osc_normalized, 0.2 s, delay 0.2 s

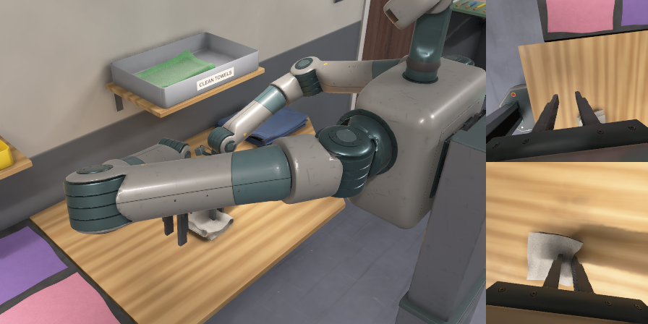R 569 99 21, 1 14 -99, -3 -99 -14, 23. L 472 337 152, 7 0 -100, 100 0 7, 42. Base. Camera -296 901 1015, 57 -61 -56, -73 -68 0

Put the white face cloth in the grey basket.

[-0.002, 0.009, 0.138, 0.043, 0.003, -0.015, 0.70, 0.000, 0.000, 0.000, 0.000, 0.000, 0.000, 0.34, 0.000, 0.000, 0.000]
